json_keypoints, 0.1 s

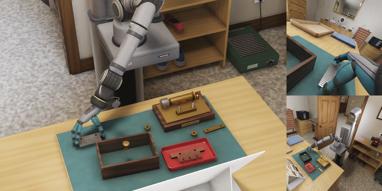R 513 -297 40, 38 -5 -92, 0 -100 5, 81, tips 13 -10 103, 20 89 104, 6 90 105. Base. Camera 1693 -472 1221, -73 23 -65, 33 94 -3
{"arm": {"points": [467.6, -290.6, 151.2, 513.4, -246.5, 37.7, 513.1, -346.9, 43.1], "thumb": [12.6, -10.5, 103.2], "index": [20.3, 89.1, 104.3], "middle": [5.6, 89.6, 105.4]}, "base": [0.0, 0.0, 0.000]}

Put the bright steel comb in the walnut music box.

{"arm": {"points": [468.7, -291.0, 134.0, 514.3, -246.6, 20.5, 514.0, -347.1, 25.7], "thumb": [12.4, -10.5, 103.2], "index": [20.4, 89.1, 104.6]}}
